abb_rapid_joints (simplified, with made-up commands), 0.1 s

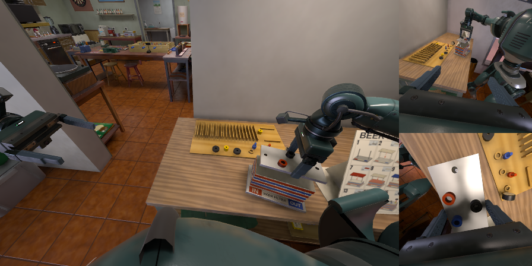R joints 124 94 -118 134 -87 96 -17, 293 -360 158, 0 1 -100, 84 -54 0, 88. L joints 61 67 -56 89 -28 89 -84, 416 246 259, -23 -93 -29, -97 25 -2, 110. Torso joints 419. Base. Camera 111 -18 503, 73 -16 -67, -21 -98 0
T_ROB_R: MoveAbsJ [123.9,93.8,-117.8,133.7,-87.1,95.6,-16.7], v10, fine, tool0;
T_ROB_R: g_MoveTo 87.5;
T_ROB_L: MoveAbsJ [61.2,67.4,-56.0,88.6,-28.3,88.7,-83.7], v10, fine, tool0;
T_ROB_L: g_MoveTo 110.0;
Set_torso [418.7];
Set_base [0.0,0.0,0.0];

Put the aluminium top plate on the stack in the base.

T_ROB_R: MoveAbsJ [123.8,94.0,-117.8,133.7,-87.3,95.5,-16.8], v10, fine, tool0;
T_ROB_R: g_MoveTo 78.7;
T_ROB_L: MoveAbsJ [61.1,67.4,-56.0,88.6,-28.3,88.7,-83.7], v10, fine, tool0;
Set_base [0.0,-0.1,0.0];
